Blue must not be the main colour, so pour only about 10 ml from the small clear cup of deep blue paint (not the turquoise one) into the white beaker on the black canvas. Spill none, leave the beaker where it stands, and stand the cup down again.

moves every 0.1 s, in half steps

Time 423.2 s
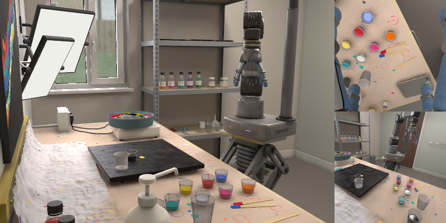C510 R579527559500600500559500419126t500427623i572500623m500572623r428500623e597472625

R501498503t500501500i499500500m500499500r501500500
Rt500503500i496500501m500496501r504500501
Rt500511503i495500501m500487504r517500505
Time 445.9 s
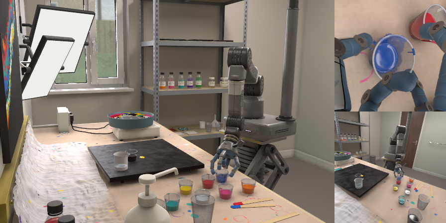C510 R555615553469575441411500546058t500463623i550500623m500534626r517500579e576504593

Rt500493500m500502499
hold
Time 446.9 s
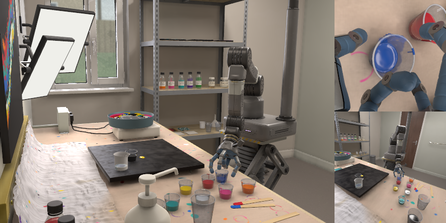C510 R555614553469575441411500546070t500457623i550500623m500540623r517500579e576504593

R502476504
R501464506
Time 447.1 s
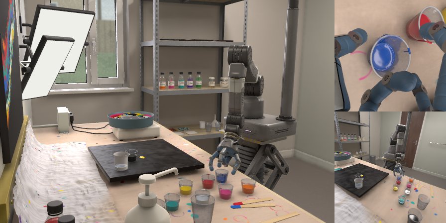C510 R556611554469575441411500546071t500457623i550500623m500542623r517500579e577502594

R501454506
R503444507
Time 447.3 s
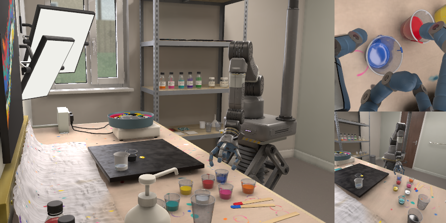C510 R556606554469575441411500546072t500457623i550500623m500543623r517500579e578498597

R504440508
R504440508
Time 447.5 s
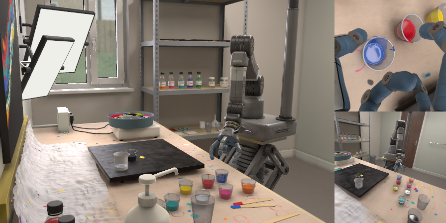C510 R556600555469575441411500546072t500457623i550500623m500543623r517500579e580492601

R503446507
R501454506
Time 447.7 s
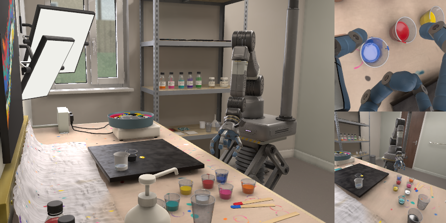C510 R557594555469575441411500546072t500457623i550500623m500543623r517500579e582487605

R501470506
R501482503
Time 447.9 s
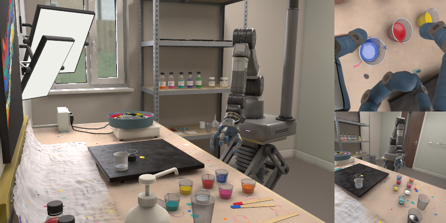C510 R557591556469575441411500546072t500457623i550500623m500543623r517500579e583484608

R501490503
hold
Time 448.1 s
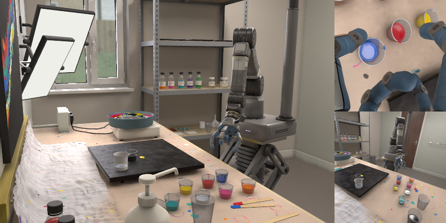C510 R557591556469575441411500546072t500457623i550500623m500543623r517500579e584483609

hold
hold
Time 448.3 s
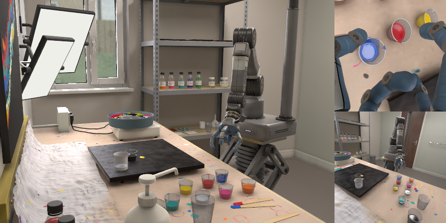C510 R557591556469575441411500546072t500457623i550500623m500543623r517500579e584483609

hold
hold
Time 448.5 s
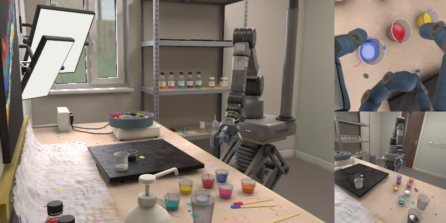C510 R557591556469575441411500546072t500457623i550500623m500543623r517500579e584483609

hold
hold
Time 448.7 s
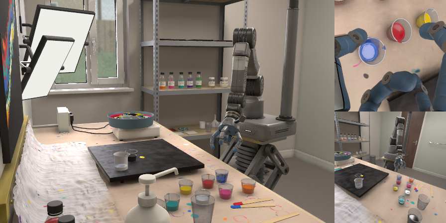C510 R557591556469575441411500546072t500457623i550500623m500543623r517500579e584483609

hold
hold
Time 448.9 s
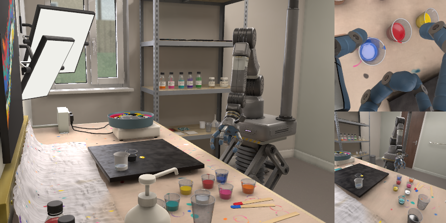C510 R557591556469575441411500546072t500457623i550500623m500543623r517500579e584483609

hold
hold
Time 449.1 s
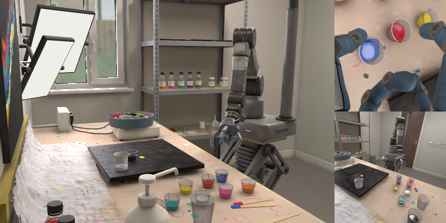C510 R557591556469575441411500546072t500457623i550500623m500543623r517500579e584483609

hold
hold
